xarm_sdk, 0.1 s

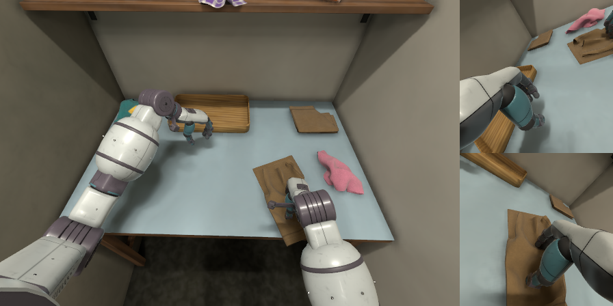R 475 -185 823, 1 0 -100, 98 -18 1, 78, tips 20 10 154, 30 107 155, 6 109 154. L 700 176 903, 0 0 -100, -68 74 0, 45, tips 21 -26 153, 30 -91 155, 6 -91 155. Base. Camera 122 6 1529, 63 5 -78, 8 -100 0
right.set_servo_cartesian([475.3, -185.1, 823.2, 179.2, 0.1, 79.4])
right.set_gripper_position(554)
right.move_thumb(20.4, 9.9, 153.6)
right.move_index(29.5, 107.2, 155.1)
right.move_middle(6.2, 108.6, 154.0)
left.set_servo_cartesian([699.5, 176.2, 902.8, 180.0, -0.2, -137.4])
left.set_gripper_position(320)
left.move_thumb(20.9, -25.7, 153.2)
left.move_index(30.0, -90.7, 154.7)
left.move_middle(5.6, -91.1, 154.7)
base.move(0.0, 0.0, 0.0)

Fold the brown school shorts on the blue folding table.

right.set_servo_cartesian([468.6, -186.8, 819.2, 178.6, 0.4, 76.9])
right.set_gripper_position(576)
right.move_thumb(21.0, 6.5, 153.6)
right.move_index(29.5, 106.9, 155.1)
right.move_middle(6.1, 108.1, 154.1)
left.set_servo_cartesian([699.5, 176.1, 902.1, 180.0, -0.2, -137.4])
left.move_thumb(21.1, -26.0, 153.2)
left.move_index(29.9, -90.0, 154.7)
left.move_middle(5.6, -91.0, 154.6)
base.move(0.0, 0.1, 0.0)
